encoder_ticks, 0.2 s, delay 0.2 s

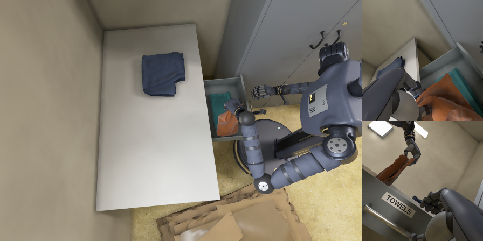R joints -44 7 4 96 -23 51 25, 287 -195 749, 81 30 -50, 47 18 87, 57, tips 15 11 125, 21 83 125, 4 83 126, -13 83 121, -28 85 109. L joints 48 34 -60 116 56 -62 4, 462 0 930, 9 -11 -99, -42 90 -14, 6, tips 14 -27 123, 21 -48 125, 4 -48 126, -13 -47 122, -28 -49 109. Torso joints 712. Base. Camera 640 502 2025, 8 -32 -94, -98 -19 -2
1543,2124,2096,3136,1787,2627,2336,57,15,11,125,21,83,125,4,83,126,-13,83,121,-28,85,109,2599,2434,1360,3367,2680,1345,2093,6,14,-27,123,21,-48,125,4,-48,126,-13,-47,122,-28,-49,109,712,0,0,2048

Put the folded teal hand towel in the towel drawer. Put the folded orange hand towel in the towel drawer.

1543,2124,2096,3135,1787,2627,2336,57,15,11,125,21,83,125,4,82,126,-13,84,122,-28,85,109,2596,2355,1317,3286,2627,1340,2097,0,20,-69,103,18,-24,111,6,-34,118,-13,-47,121,-27,-50,109,712,0,0,2048
